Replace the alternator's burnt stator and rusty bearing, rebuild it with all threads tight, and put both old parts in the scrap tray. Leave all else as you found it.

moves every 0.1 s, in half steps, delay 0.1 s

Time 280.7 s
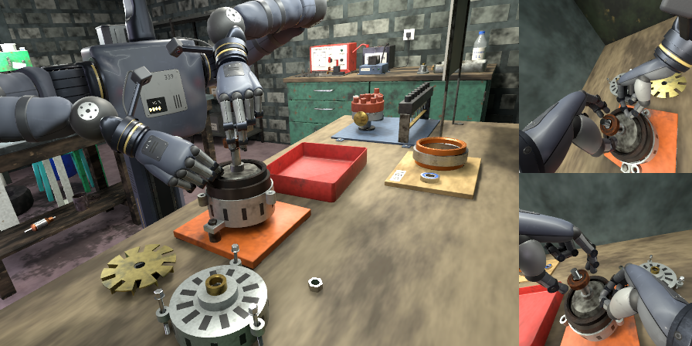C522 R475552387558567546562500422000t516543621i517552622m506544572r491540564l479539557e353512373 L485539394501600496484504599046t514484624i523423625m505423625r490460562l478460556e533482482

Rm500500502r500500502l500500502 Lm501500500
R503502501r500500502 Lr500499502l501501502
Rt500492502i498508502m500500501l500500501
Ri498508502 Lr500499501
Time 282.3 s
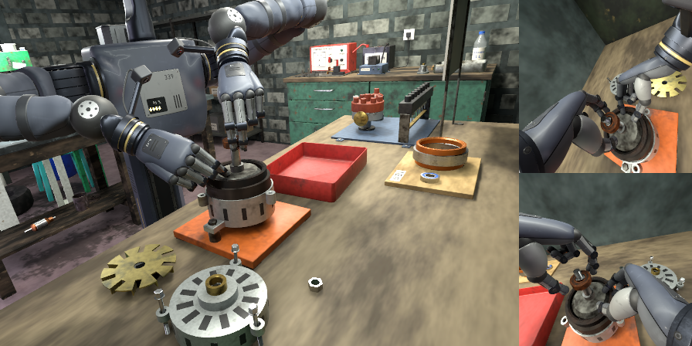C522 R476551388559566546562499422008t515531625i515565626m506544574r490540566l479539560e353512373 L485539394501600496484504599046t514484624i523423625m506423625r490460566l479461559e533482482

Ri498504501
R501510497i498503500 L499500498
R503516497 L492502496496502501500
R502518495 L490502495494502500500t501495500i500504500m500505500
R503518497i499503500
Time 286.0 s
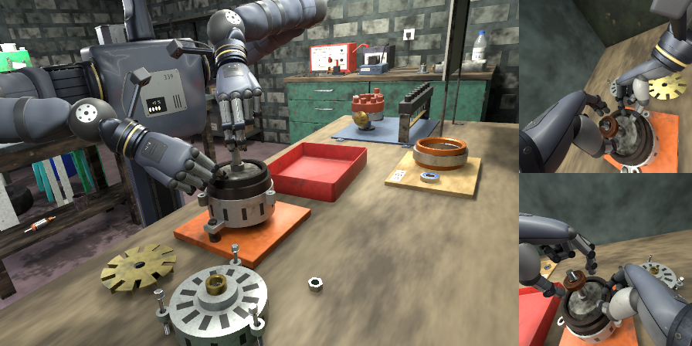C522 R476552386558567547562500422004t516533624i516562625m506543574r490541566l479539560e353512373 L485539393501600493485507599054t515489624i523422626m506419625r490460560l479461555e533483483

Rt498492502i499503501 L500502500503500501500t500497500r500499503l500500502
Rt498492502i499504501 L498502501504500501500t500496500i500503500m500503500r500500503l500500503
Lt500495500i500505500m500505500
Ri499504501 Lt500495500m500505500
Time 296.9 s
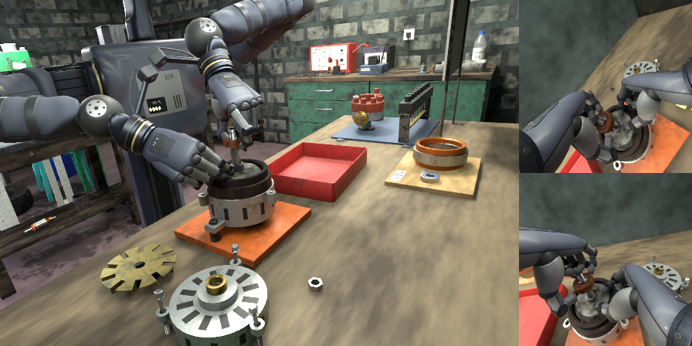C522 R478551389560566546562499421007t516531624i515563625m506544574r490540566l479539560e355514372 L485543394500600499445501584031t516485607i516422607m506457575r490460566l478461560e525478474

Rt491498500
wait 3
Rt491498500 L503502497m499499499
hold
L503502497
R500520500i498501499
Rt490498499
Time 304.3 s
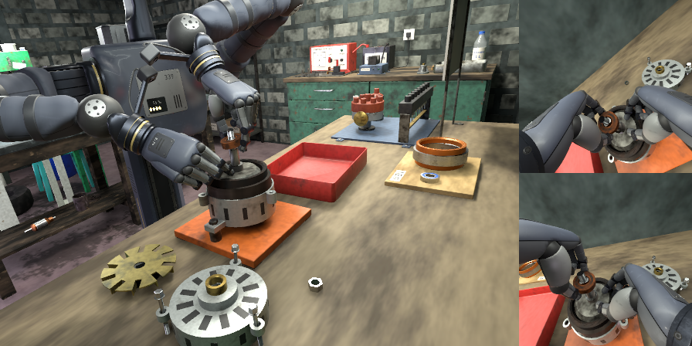C522 R478551389559566546562499422007t516531624i516563626m506544574r490540566l479539560e355513372 L485542395500600500420500560011t509473624i516438624m507455563r490457556l478458551e517474469

Rt491495500 Lt506490498i501508498
L498492494500502500500t507483496i503514495
L498492494500512500500t507478493i503520492
L498490494499520503500
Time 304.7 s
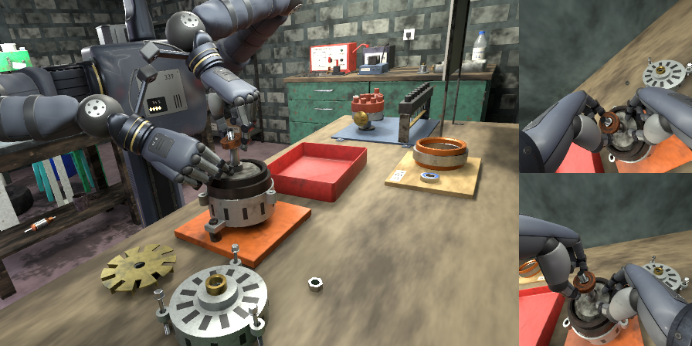C522 R478551389559566546562499421007t516531624i516563626m506544574r490540566l479539560e355513372 L485541395501600500420501560013t509474624i516436625m507455563r490457556l478458551e517474469

L496486495498522501500t507473492i504524491
Ri499500500 L494484496500524500500t508467488i506530487
L494482494500524500500
L493482492498524501500t507473490i505525489e512494517
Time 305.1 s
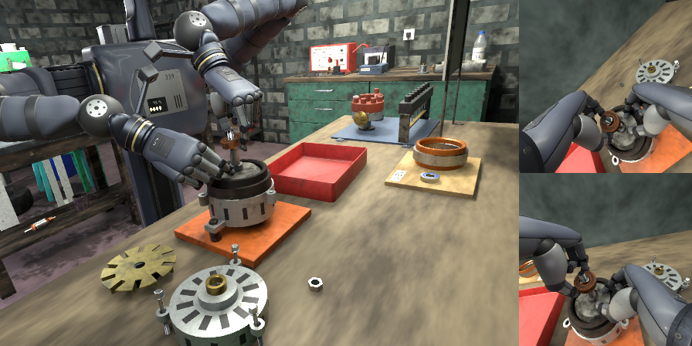C522 R478551389559566546562499422007t516531624i516562625m506544574r490540566l479539560e355514372 L486541395500600501430500572010t510471624i515438625m507456563r490457556l478458551e521475472

L491480493498526501500t506481494i503518494m500499500
L490480495498524501500t506486496i502512496
Ri499502500 Lt505490498i501508498
Lt504493498i501506498
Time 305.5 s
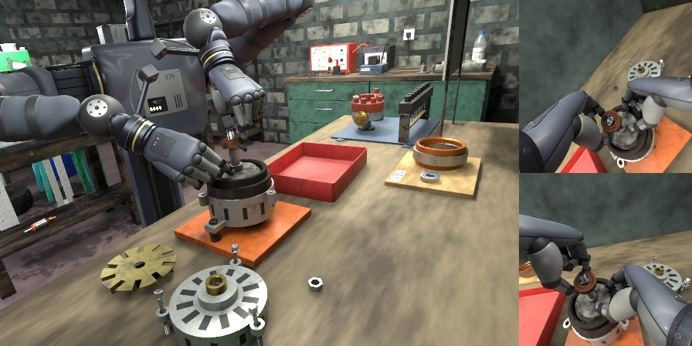C522 R478551389559566546562499422008t516530624i515562625m506544574r490540566l479539560e355513372 L486540395500600501443499582011t511473624i515437625m507455562r490457556l478458551e524476475

Lt504495499i501505499m500500501r500500501
Rt490497500 Lt505495499i501505499m500501502r500501502l500501501
Ri499502500 L492494495t504496500i501505499m500501503r500501503l501501502
L494502494500502500500t504496500m500501504r500501503l501501503
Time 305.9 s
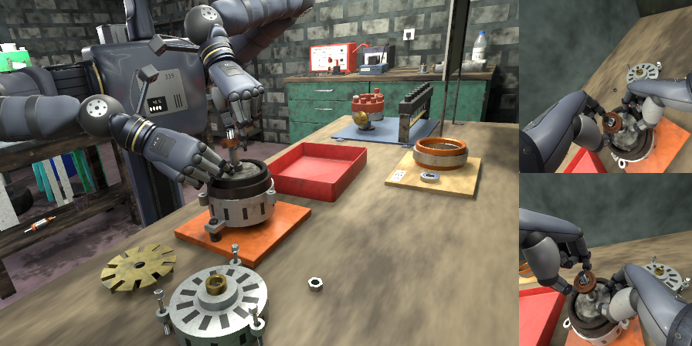C522 R478551389559566546562499422008t516530624i515562625m506544574r490540566l479539560e355514372 L486539395500600500444500583016t511475624i515433626m507455563r490457557l478458551e524475475

L496508495t503497500i501504499m500500502r500501501l500500501
Ri499502501 Lt501498500i500501500m500500499r500500499l500500499
Lt500500499i500499500
Lt501501499i500497500m500500498
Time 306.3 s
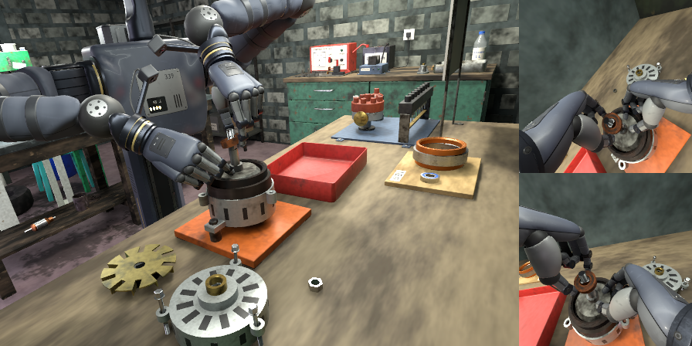C522 R478551389559566546562499421007t516531624i515563625m506544574r490540566l479539560e355514372 L485539394500600499445501583018t511477625i515433626m507456566r490458559l478459553e524476475

Lt501502500i500497500r500499499l500499499
Lt502503500i500494500m500500501r500499500l500499500
Lt503512500i500488499m500500505r500502503l501502502
Lt503509500i500491499m499500506r500502504l501502503
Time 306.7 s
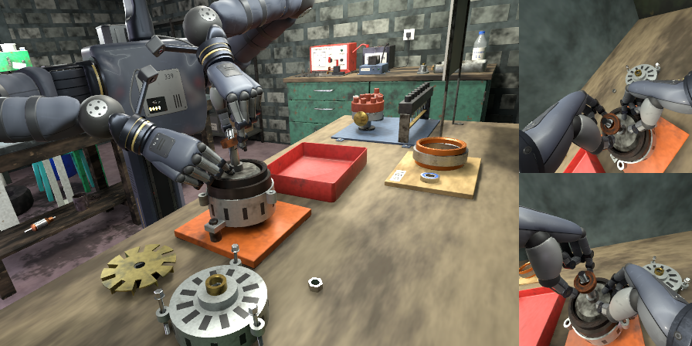C522 R478551389560566546562498421007t516531624i515563625m506544574r490540566l479539560e355514372 L485539394500600499445500584023t511480624i514428626m507456564r490457557l478458552e524476475

Lt503504500m499500506r500501502l500501503
Lm500500505r500500502l500500502
L501496497r500500502l500500502
L501480497i501500500
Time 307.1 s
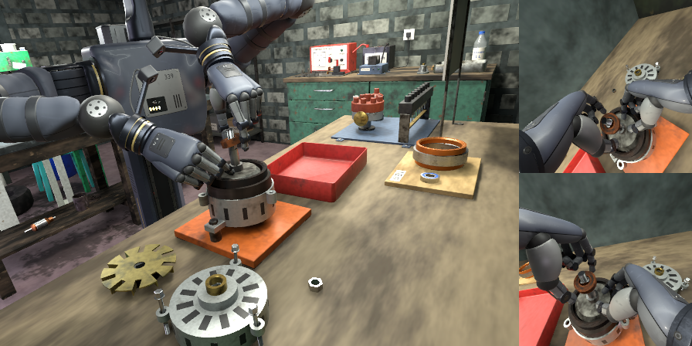C522 R478551389560566546562498421007t516531624i515562625m506544574r490540566l479539560e355514372 L485539394500600500445500584035t514488624i514419625m506456572r490459561l478460555e524476475

L501464497m500500501r500500502l500500502
L501458497r500500502
L499464498r500500502l500500502
L501482497r500500502
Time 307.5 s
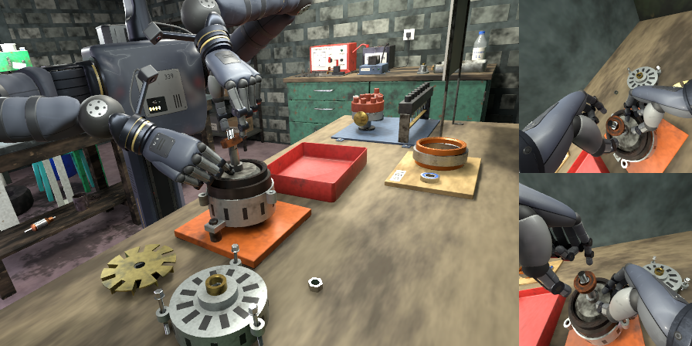C522 R478551389560566546562498421007t516531624i515562625m506544574r490540566l479539560e355514372 L485533394500600500445500584034t515487624i515419625m507456574r490459564l478461557e524474476

L501496497l501500501
Ri499503500 Lr500501501l501500501
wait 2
Lt500503501i501495501m499500507
Lt500512501i503486501m499496526
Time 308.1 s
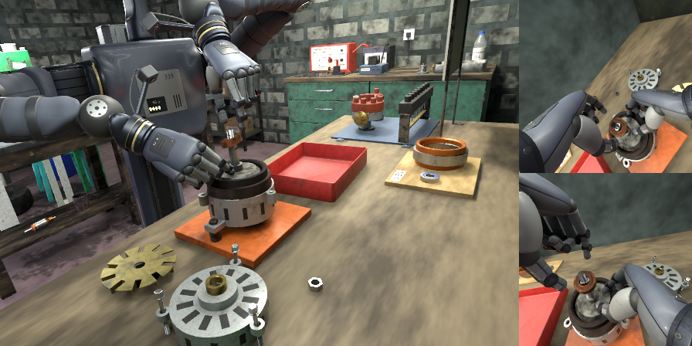C522 R478551389560566546562499421007t516531624i515563625m506544574r490540566l479539560e355514372 L485530394500600500445500583034t515487624i515419625m506456574r490460566l479461559e523473477

Ri499503501 Lt500520499i505483500m499472544
L501502497t501520498i506484499m497448540
Li505488498m500450522
Lm503464505
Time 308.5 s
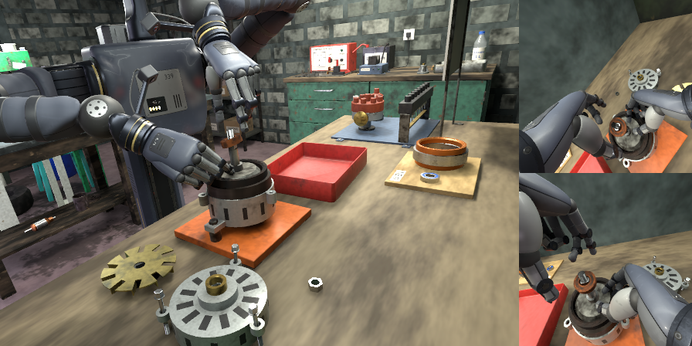C522 R478551389560566546562499422007t516531624i515563625m506544574r490540566l479539560e355514372 L485530394500600500445500584076t515506624i520401626m503430620r490460566l479461559e523473477

hold
hold
L501502497500492500500t500495501i501506501m501508500
L501504497500482500500t500489501i500512501m501512500e482488492
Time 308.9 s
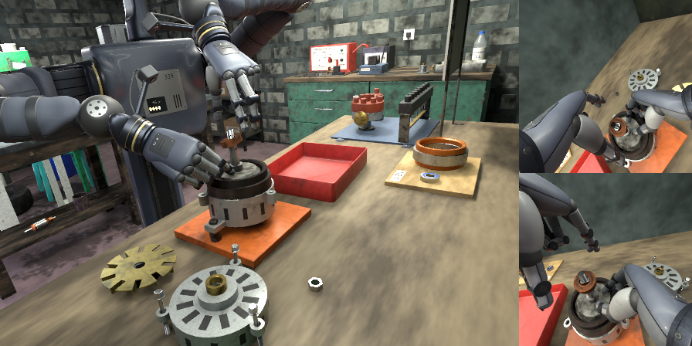C522 R478551389560566546562499421007t516531624i515563625m506544574r490540566l479539560e355514372 L485530394500600500445500584096t515512623i523394624m506394625r490460566l479461559e523473477

L499504496500478500500t499485501i500513500m500512500
Ri498503501 L499504496500476500500t499487500i500511500m500512500
L501504497500476500500t500489500i500510500m500511500
L501504497500478500500t500490500i500506500m500506499r500500499l500500499
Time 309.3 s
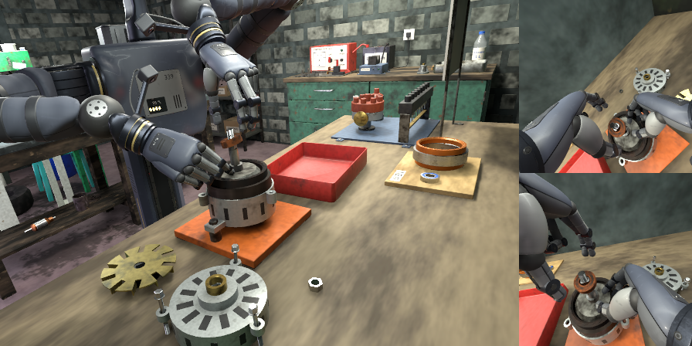C522 R478551389560566546562499421007t516531624i515563625m506544574r490540566l479539560e355514372 L484531394500600499433500574072t515497625i523410625m506409625r490460566l479461559e519471474

L499504498500478500500t500497500i500502500m500502500r499500500l500501500
L501504496500478500500t500491500i500504500m500505500
L501504496502478499500t501477496i499512499m500512498r500499498l500500498
L499504498502478499500t500502500i500501500m500500501r500499500l500499500
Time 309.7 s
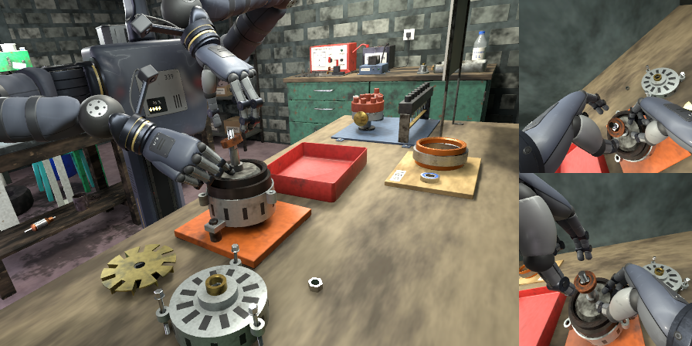C522 R478551389560566546562498421007t516531624i515563626m506544574r490540566l479539560e355514372 L484531394500600499421501562057t515488625i523416625m506417625r490460566l479461559e516470471

Rt491496501 L499504498500478500500m500496501r500500501l500500501
L501504497500478500500m500494501
Rt491495500 L501506497500478500500e480496486
L501506497500478500500
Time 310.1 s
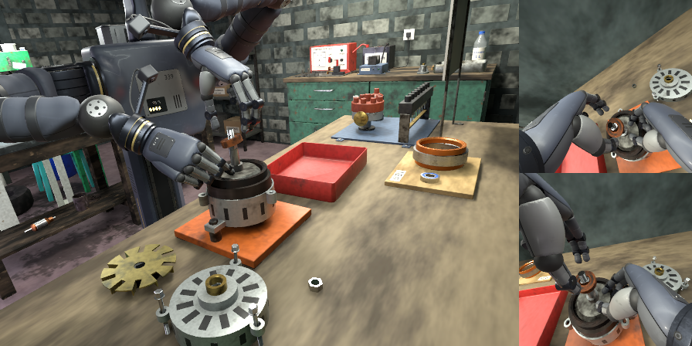C522 R478551389560566546562498421007t516532625i515563626m506544574r490540566l479539560e355514372 L484532394500600499412501547056t515488625i523417625m506417625r490460566l478461560e512470468

L501504496501478502500
L501506497501478502500t500499500i500501500m500501500
L501516497500486500500
Ri499503500 L499526498502494499500
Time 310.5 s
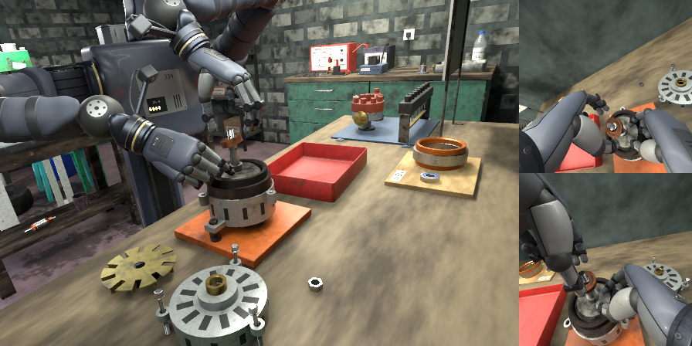C522 R478551389560566546562498421007t516531624i515563626m506544574r490540566l479539560e355514372 L484533394500600499405500532057t515490625i523417625m506417625r490460566l478461560e508470465

Rt491495500 L499532498
L501534497
L501534497500500500500
L501532497e498508494
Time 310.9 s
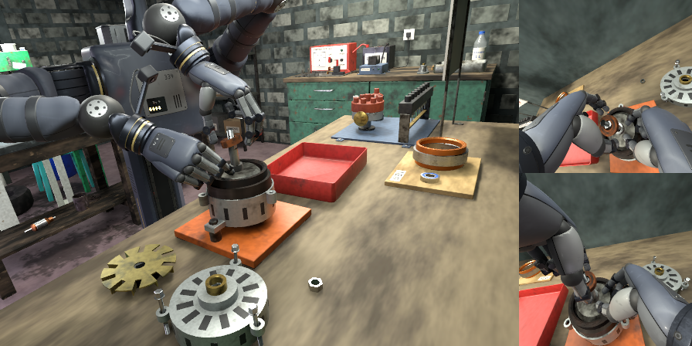C522 R478551389560566546562499421007t516531624i515563625m506544574r490540566l479539560e355514372 L483539394500600500404500529056t515489625i523418625m506418625r490460566l478461560e508473462

L501520497
hold
hold
Lt500496500i500504500m500504500
Ri498504501 Lt500488500i500512500m500512500
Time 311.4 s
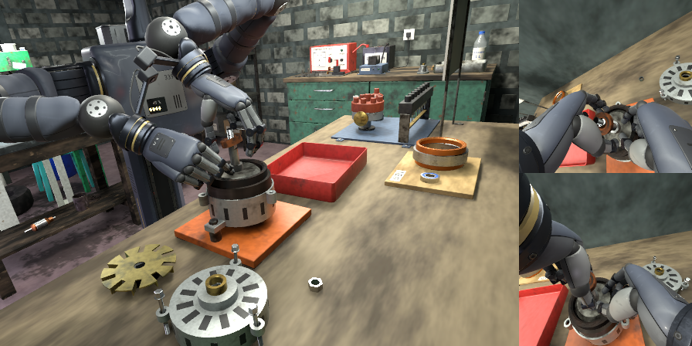C522 R478551389560566546562499422008t516531624i515563625m506544574r490540566l479539560e355514372 L483543394500600500404500529056t515489625i523418625m506418625r490460566l478461560e508474462

Li500512500m500512500
Lt500489500i500512500m500512500
Lt500491500i500505500m500505500
Lt500496500i500505500m500505500
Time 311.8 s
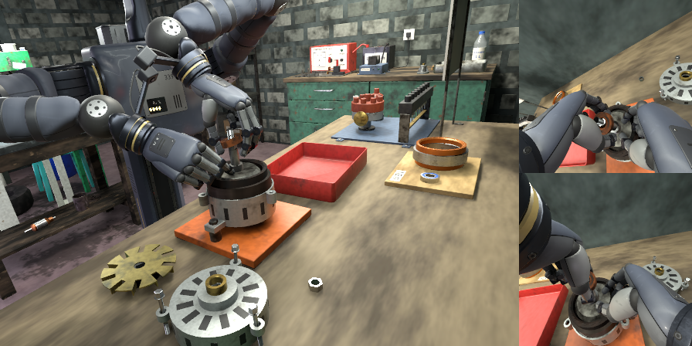C522 R478551389560566546562498421007t516531624i515563625m506544574r490540566l479539560e355514372 L483543394500600500404500529031t515477625i523431626m506431625r490460566l478461560e508474462

Lt500500499i500501500m500501500
Lt501491497i500505498m500505498r500500499l501500499
Lt502477492i499511496m499510495r500500497l501500497
Lt504466486i498516494m499516493
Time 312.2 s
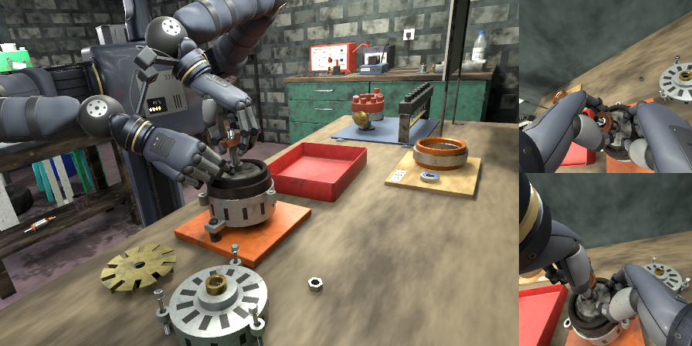C522 R478551389560566546562498421007t516531624i515563626m506544574r490540566l479539560e355514372 L483543394500600500404500529019t515471624i523437624m506437624r490460566l479461559e508474462

Lt505465483i498516494m499514493r500500497l501500497
Lt505465483i497516494m500515493r500500497l501499497
Rt491494501 Lt504466484
Ri499502500 Lt504471487i497514495m500513494r500500497l500500498
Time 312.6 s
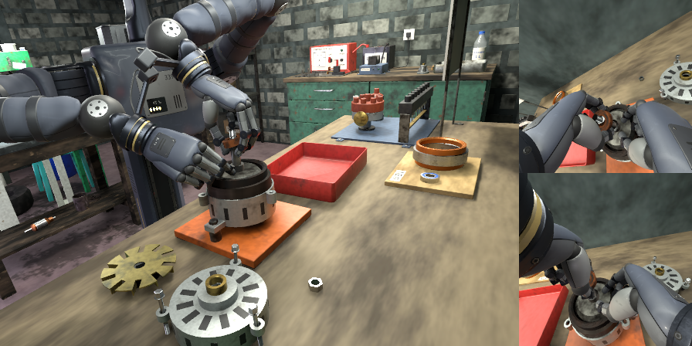C522 R478551389560566546562498422007t516532624i515564626m506544574r490540566l479539560e355514372 L483544394501600500404501529013t515468623i523440623m506439623r490460562l479461555e508474461

L501494496t503475490i498511497m499511496l500500498
L501492496t503479493i499509498m499508497r500499497l500500498
L503490497t502484495i499507499m500506498l500499498
L503488497t502488497i499505499m501504499r500499498
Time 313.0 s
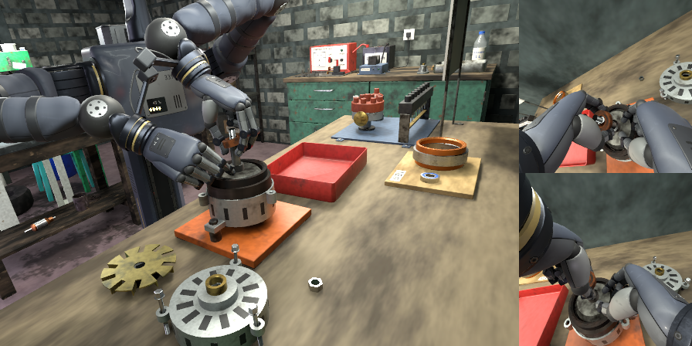C522 R478551389560566546562499422007t517532624i515564625m506544574r490540566l479539560e355514372 L483543394501600500404500529015t515469623i523439624m505439624r490460558l479460553e508474461

Rt490493500i499501500 L503486497t501491498i499503500m501502500r500499498l500499499
L501484497t501494499i500502500m501500500l500499499
Lt501495499i500501500m500499500r500498499
Lt502495499i500501499m500499500r500499500l500500501
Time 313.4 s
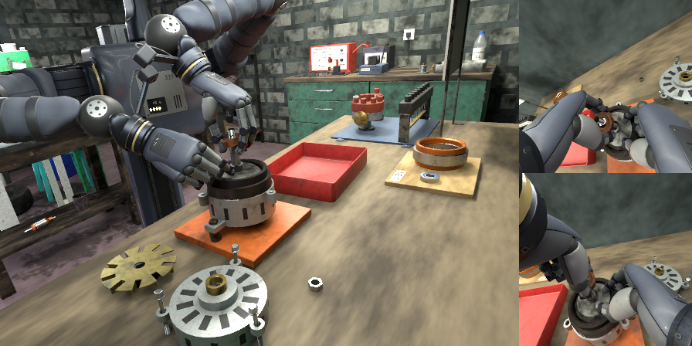C522 R478551389560566546562499422008t517531624i515563625m506544574r490540566l479539560e355514372 L483542393500600500404500529021t514473625i524437625m507438625r490459556l478459551e508474462

Lt502495499m500499500r500500502
Lt502496499i499501499m500499500r500501503l501501503
Lt502490497i499504499m500502499r500501504l501501503
Lt504474491i498512497m499510496
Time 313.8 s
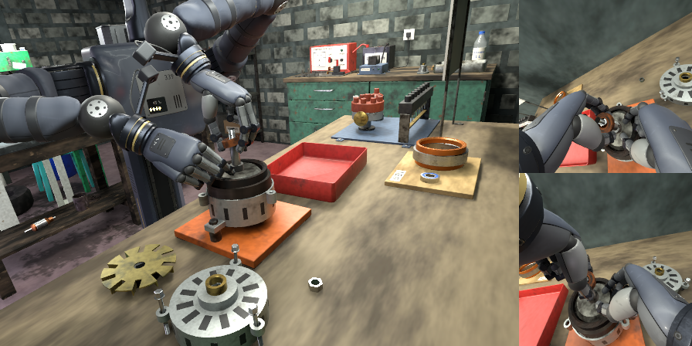C522 R478551389560566546562499421008t517531624i515563625m506544574r490540566l479539560e355514372 L483541393500600500404500529023t515475625i524436625m507437625r490459559l478460553e508473462

Lt506457479i497521492m499518491r499500500
Lt508449470i496526488m499522488r499499498l500499498
Ri498502501 Li497523489r500499497
Lt509449470i495522490m499522488l500499498
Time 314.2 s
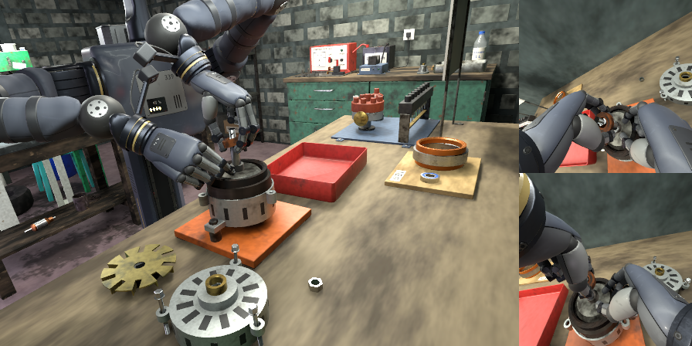C522 R479551389560566546562499421008t517531624i515563625m506544574r490540566l479539560e356514372 L483542394500600500404500529015t515471624i527441623m504440623r490458559l478459554e508473462

Rt489495501 Lt508452471i491521491m502517491r500499498l500499498
Lm501514493
Rt489495500 Li489522490r500499498
Ri499501500 Li491526488m500514493
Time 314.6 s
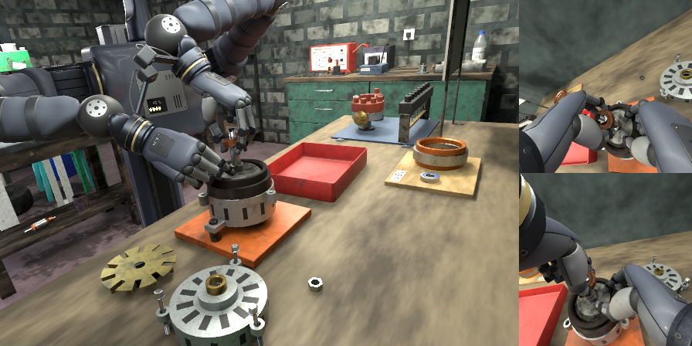C522 R478551389560566546562499421007t516532625i515564626m506544574r490540566l479539560e355514372 L483542395500600502404499529012t518469623i528438624m506445621r490457557l478458551e508474462

L500486489i491527487m498512494
Rt490493500 L500482489
L501480491
L504478492t506453471i493524490m500515491
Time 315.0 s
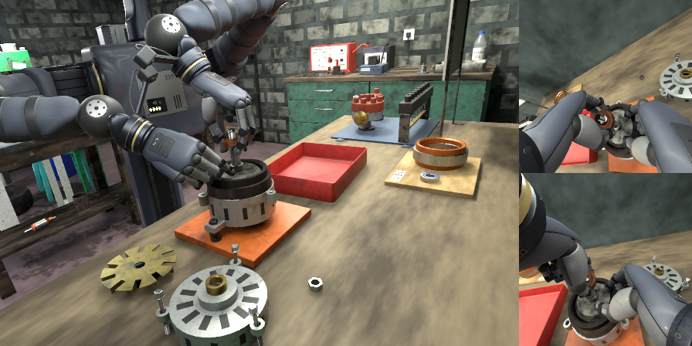C522 R478551389560566546562499421007t516531624i515563626m506544574r490540566l479539560e355514372 L483542394500600502404499529012t517469623i527438624m505445621r490457556l478458551e508474462

hold
Ri499500500 L502478495
L502478495
hold
Lt506455474i493523491m500514492
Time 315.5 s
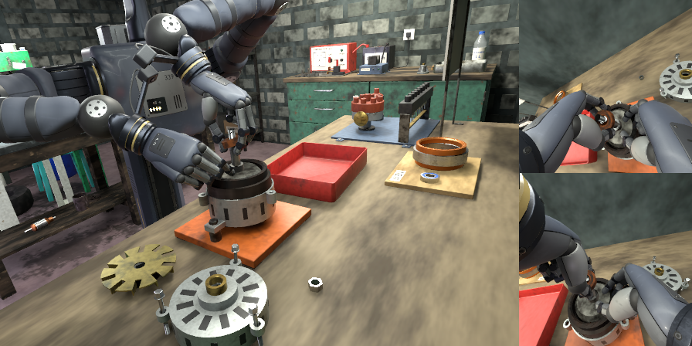C522 R478551389560566546562499421008t516531624i515563626m506544574r490540566l479539560e355514372 L483542394499600502404499529012t516469623i527439624m505446621r490457556l478458551e508474462

Rt489495501 Lt505460479i493520492m501511494
Ri499501499 Lt503463482i492517494m499510495
L500478489495508498500t502465484i491516495m498508496
Rt489494500 L501478491495514498500t502467485i494517494
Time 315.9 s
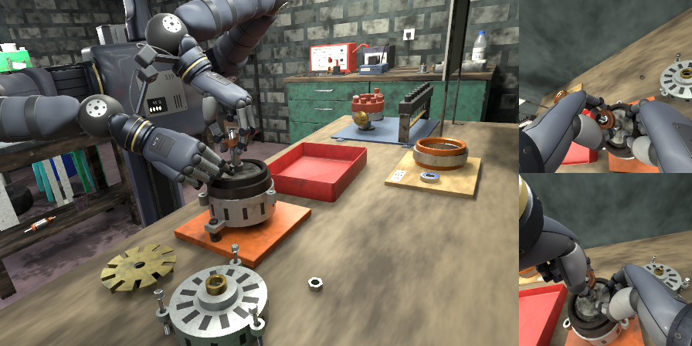C522 R478551389559566546562499421007t517532625i515563625m506544574r490540566l479539560e355514372 L483542394499600502405499530013t517469624i527437625m505446622r490457556l478458551e508474462

L504478494494518500500t502468486i495517494m501507496
Ri500500501 L502478493494520500500t501469487i495517494m500506497
L502478493495520498500t501470487
Rt488494500 L500478494495518498500i496516495
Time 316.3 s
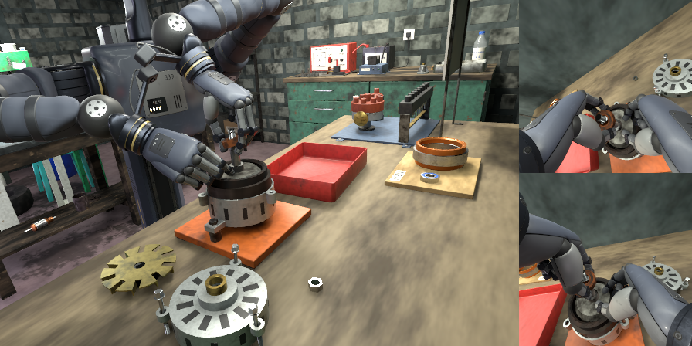C522 R478551389559566546562499421008t517531625i515562625m506544574r490540566l479539560e355514372 L483542394499600502409499542013t519470624i525437625m505446622r490457556l478458551e511474464

L502478493496518499500t500470488
L502478493496518499500
Rt487495500 L500480494495512498500
Ri499502500 L499480492495506498500
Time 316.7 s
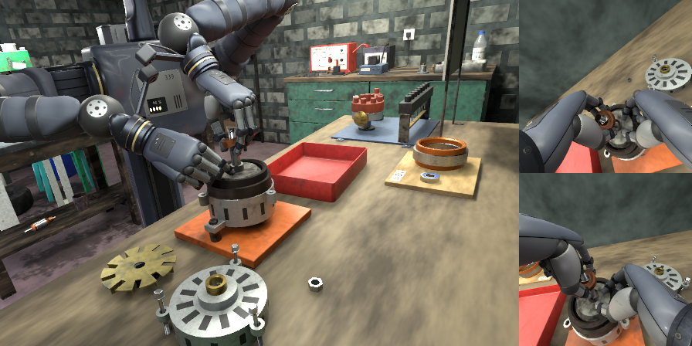C522 R478551389559566546562499421008t517530625i516562625m506544574r490540566l479539560e355514372 L484542394499600502415498553013t520470624i525436625m505447621r490457556l478458551e514474466

hold
Rt487496499
Lt500466485i496518494m501506497
L501478491497502503500t501463482i496520493m500508496
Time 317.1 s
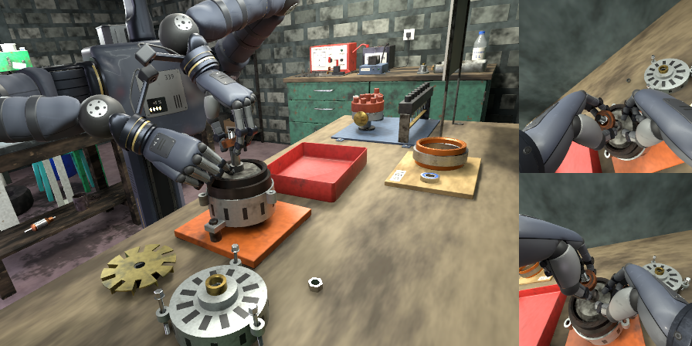C522 R478551389559566546562499421008t517529625i515562625m506544574r490540566l479539560e355514372 L483542394499600501416499554013t519470624i525437625m505447621r490457556l478458551e514474466

Rt487497500i499503501 L501478491496502508500t501462481i496521492m500509495
L503478490497500510500
L501476491498500511500e509494512
Rt487498499 L500476489496500512500
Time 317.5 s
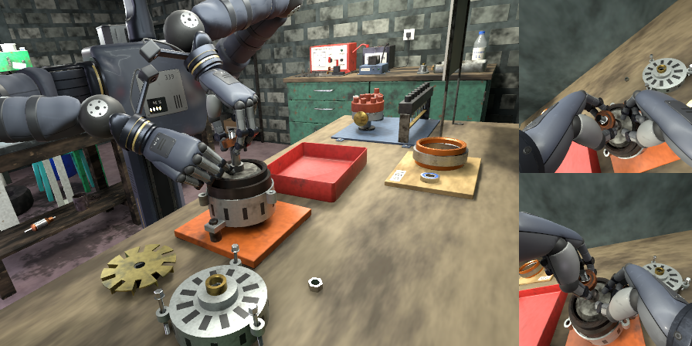C522 R478551389559566546562499421008t517530625i515562625m506544574r490540566l479539560e355514372 L484542394493600502416493554013t519470624i526437625m505447621r490457556l478458551e516475467

L500476489496500512500
Ri499503500 L500476489496502512500
L500476487496502512500
Rt486498499
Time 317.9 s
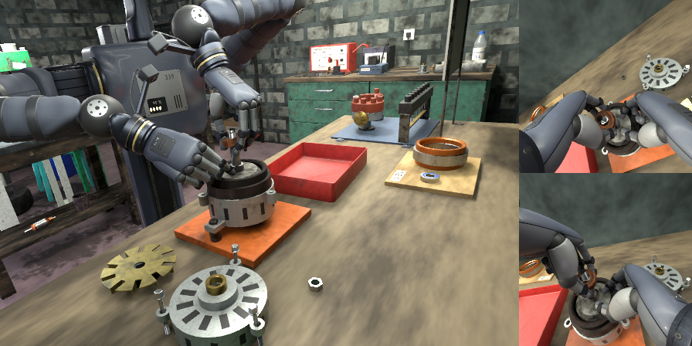C522 R478551389559566546562499422008t517530625i515563625m506544574r490540566l479539560e355514372 L484542394486599503417486554013t519470624i526437625m505447622r490457556l478458551e519476469

L498476488
hold
Ri499501500
hold
L498480490495498498500
